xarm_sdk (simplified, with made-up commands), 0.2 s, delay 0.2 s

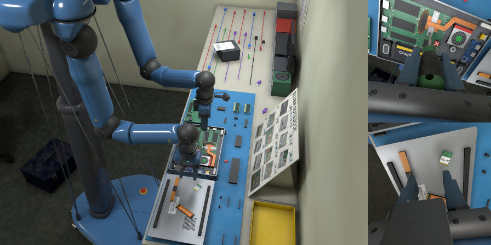R 434 -248 110, 0 0 -100, 100 -1 0, 44. L 457 -4 169, 0 0 -100, 14 -99 0, 33. Base. Camera 618 -1194 1259, -15 73 -67, 98 19 -1
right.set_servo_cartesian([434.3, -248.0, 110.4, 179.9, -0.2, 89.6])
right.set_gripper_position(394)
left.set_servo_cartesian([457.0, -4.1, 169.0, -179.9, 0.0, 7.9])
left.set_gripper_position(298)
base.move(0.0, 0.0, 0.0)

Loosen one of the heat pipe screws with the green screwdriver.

right.set_servo_cartesian([434.2, -247.8, 110.5, 179.9, -0.2, 89.6])
left.set_servo_cartesian([456.9, -4.8, 163.5, -180.0, 0.2, 39.2])
left.set_gripper_position(217)
base.move(0.0, -0.1, 0.0)
